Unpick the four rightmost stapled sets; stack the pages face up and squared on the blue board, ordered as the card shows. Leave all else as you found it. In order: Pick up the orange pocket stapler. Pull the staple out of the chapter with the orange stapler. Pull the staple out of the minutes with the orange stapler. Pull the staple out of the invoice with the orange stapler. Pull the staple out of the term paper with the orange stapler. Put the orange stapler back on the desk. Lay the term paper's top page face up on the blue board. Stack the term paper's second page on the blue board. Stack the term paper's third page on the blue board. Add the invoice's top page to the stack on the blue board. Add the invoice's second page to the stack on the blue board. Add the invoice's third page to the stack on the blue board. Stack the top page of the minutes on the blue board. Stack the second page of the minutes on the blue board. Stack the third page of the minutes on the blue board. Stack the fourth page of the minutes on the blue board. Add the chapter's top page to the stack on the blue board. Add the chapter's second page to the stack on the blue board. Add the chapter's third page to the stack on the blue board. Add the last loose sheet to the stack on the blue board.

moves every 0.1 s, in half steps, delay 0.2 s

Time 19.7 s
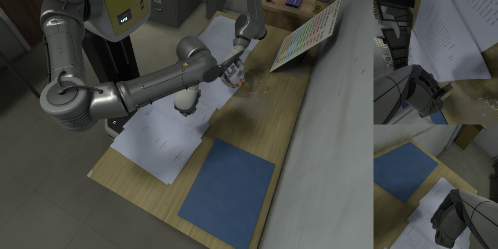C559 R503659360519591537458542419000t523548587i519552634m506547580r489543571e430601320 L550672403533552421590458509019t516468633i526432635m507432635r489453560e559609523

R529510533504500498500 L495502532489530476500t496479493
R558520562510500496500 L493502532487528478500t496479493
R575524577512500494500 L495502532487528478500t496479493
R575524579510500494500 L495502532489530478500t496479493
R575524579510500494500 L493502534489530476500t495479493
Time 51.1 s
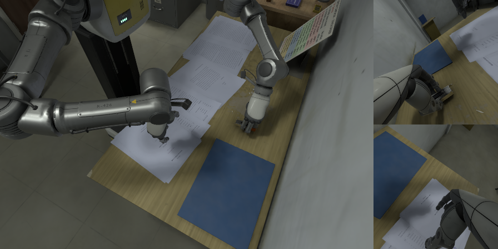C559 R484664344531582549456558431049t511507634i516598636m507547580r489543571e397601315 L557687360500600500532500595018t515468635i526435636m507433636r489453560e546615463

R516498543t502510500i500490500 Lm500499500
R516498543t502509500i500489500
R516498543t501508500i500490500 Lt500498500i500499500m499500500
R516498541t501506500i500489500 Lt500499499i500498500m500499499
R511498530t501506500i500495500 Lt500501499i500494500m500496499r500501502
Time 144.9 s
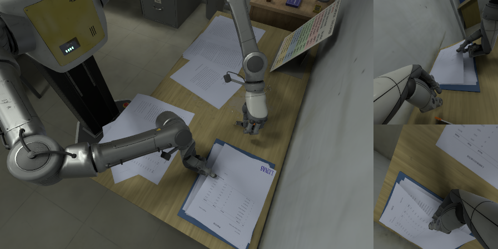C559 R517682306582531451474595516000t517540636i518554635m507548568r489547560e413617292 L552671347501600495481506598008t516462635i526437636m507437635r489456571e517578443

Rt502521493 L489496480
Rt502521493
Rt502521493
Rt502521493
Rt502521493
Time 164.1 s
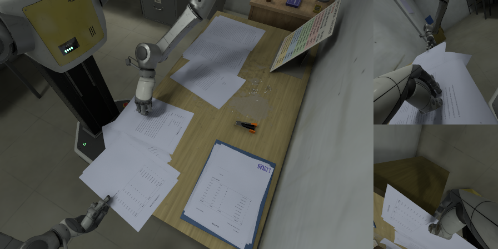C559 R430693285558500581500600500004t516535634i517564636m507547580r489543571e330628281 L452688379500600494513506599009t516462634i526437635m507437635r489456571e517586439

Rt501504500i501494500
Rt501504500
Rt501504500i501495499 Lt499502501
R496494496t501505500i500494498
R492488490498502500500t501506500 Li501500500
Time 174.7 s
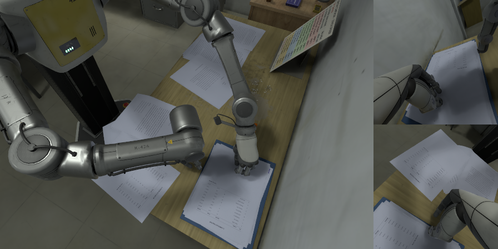C559 R502678312555579472430562536014t515529634i517572635m507547580r489543571e416612293 L544687316501600495481505598009t516462635i526437635m507437635r489456571e506597413

R427504487502462500500 L510438550
R429506487502460500500 L519462577
R433504487500460500500 L524480591
R433504487500462500500 L524484593
R431504487500462500500 L522484595
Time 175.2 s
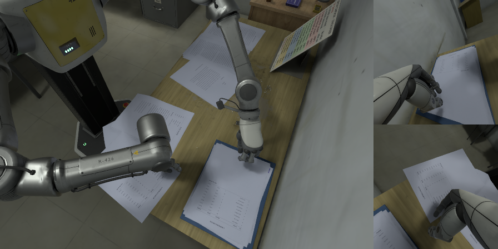C559 R484680309563578492423563511014t515529634i517572635m507547580r489543571e397611282 L546675325502600495481506598009t516462635i526437635m507437635r489456571e511583423

R431506487500462500500 L522484593
R431504487500462500500 L515486567
R431504487500462500500 L507494532
R433504485500462500500
R433506485500462500500
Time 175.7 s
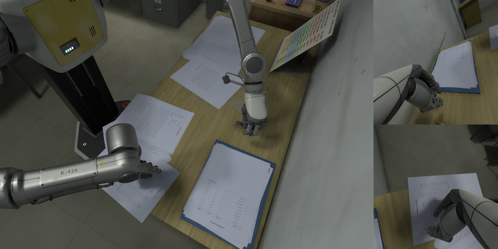C559 R466681306562577514425564483014t515529634i517572635m507547580r489543571e378609275 L552671347502600494481506598009t516462635i526437635m507437635r489456571e517577443

R431504487502462500500
R431504487502462500500 L498498504
R438512488500464500500
R448524490500472498500
R465524487500482500500
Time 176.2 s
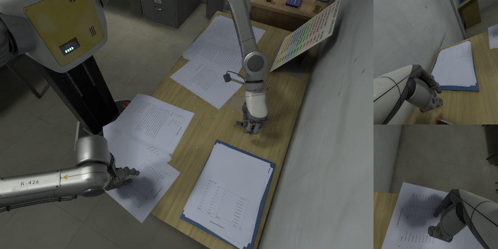C559 R448683303554577535435564459014t515529634i517572635m507547580r489543571e360605272 L552671348501600495481505598009t516462635i526437635m507437635r489456571e517577443

R483512483e486494499
R491502474
R493498468
R493498474i499504501
Ri499505501
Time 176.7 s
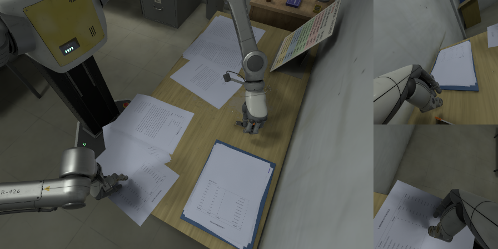C559 R440687299549577542442564450012t515529634i517569634m507547580r489543571e352603272 L552671348501600495481505598009t516462635i526437635m507437635r489456571e517577443

R498488498504498494500
R496474496512496488500i499505502
R483472483519494481500i499502501
R469484465525492477500i500499500
R462494453527490475500i500498499
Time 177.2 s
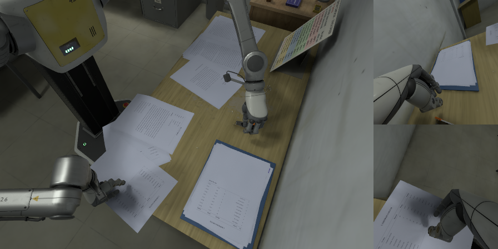C559 R439684295551573545445568452015t515529634i516574636m507547580r489543571e347601273 L552671348501600495481505598009t516462635i526437635m507437635r489456571e517577443

R460498450527490475500i500498499
R462498449527490475500
R462498451527490475500
R466504457527490475500
R473514465527490475500
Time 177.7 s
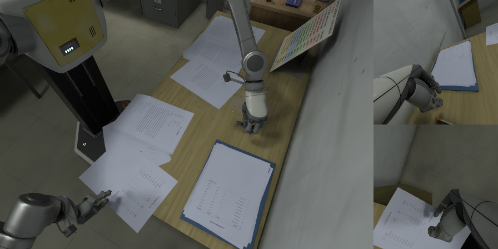C559 R431681284558549565464587466014t515529634i516572635m507547580r489543571e330602276 L552671348501600495481505598009t516462635i526437635m507437635r489456571e517577443

R481528477529490473500
R489542486529490473500
R494550494527490475500
R496552496527490477500
R498536500519492483500
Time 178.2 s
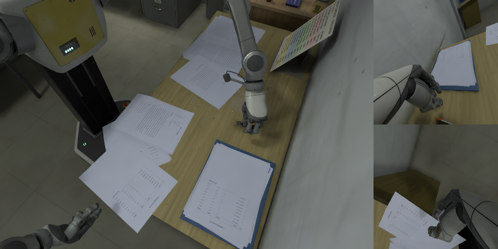C559 R425685276559518579488598487014t515529634i516572635m507547580r489543571e327615279 L552671348501600495481505598009t516462635i526437635m507437635r489456571e517577443

R500516502508498492500
R500500504
hold
hold
hold
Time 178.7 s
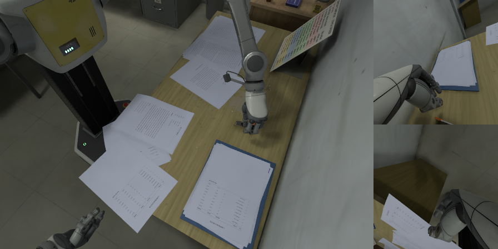C559 R424693275556500583500600500014t515529634i516572635m507547580r489543571e331629281 L552671348501600495481505598009t516462635i526437635m507437635r489456571e517577443

R505498520500504500500
R512498540500510500500t500502500i500499500e484494503
R518496547e488494502
R524496543500504500500t501506499i501495499m500500499r500501499
R521498533t500502500i500498500m500501500r500501500
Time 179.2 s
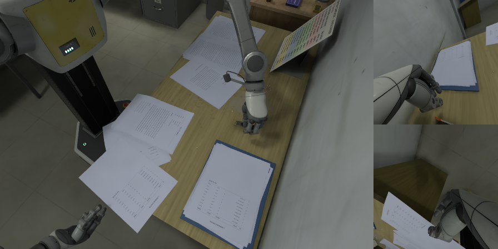C559 R425693279558500581500600500013t515529634i516572635m507547580r489543571e329628281 L552671347501600495481505598009t516462635i526437635m507437635r489456571e517577443

R515498521t501503500i500497500m500500501
R506498512t501502501i500498501m500500501r500500501
Rt500503500i500496500
Rt500504500i500495500
Rt501505500i501495500
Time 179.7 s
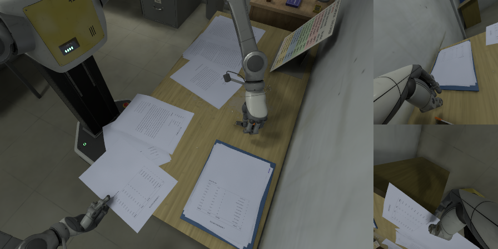C559 R430692286560500580500600500007t516534634i517568635m507547580r489544571e329628282 L552671348501600495481505598009t516462635i526437635m507437635r489456571e517577443

Ri501495500
Rt501504500i501495500
Rt501504500i500495500
R500492502498500500500t501504500i500495500
R500468504490500506500t501504500i501495499
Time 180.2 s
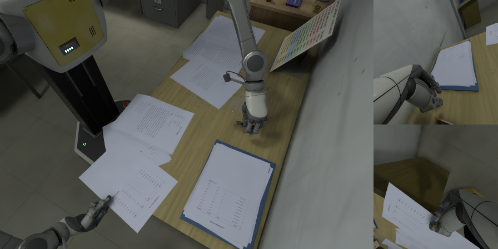C559 R430693286560500580500600500000t517540634i518561636m507547580r489544572e329628282 L552671348501600495481505598009t516462635i526437635m507437635r489456571e517577443

R502440504484500513500t501505500i501494499
R502422506484502513500t501506499i501493498
R504420510488502508500i501494498
R504418512490502506500t502511496i502488496m500500498r500500498
R506416512490502506500t502516494i503483494m500500496r500500497
